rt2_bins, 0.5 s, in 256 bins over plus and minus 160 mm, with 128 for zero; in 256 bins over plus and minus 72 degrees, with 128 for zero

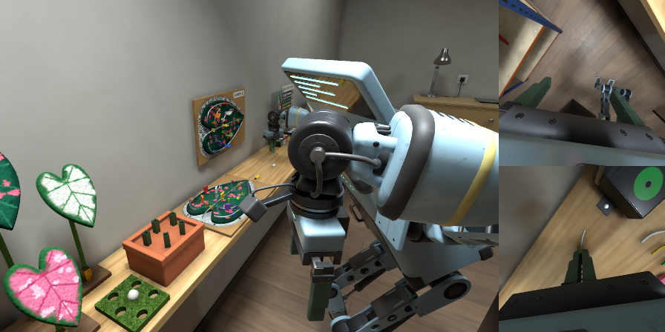R 307 -756 839, 3 -7 -100, -91 -41 0, 4. L 407 439 1081, 0 0 -100, 0 -100 0, 110. Base. Camera 502 732 1390, -4 -91 -41, -100 4 0

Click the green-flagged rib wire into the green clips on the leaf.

0 117 156 178 129 128 128 255 128 128 128 128 128 128 0 128 128 128
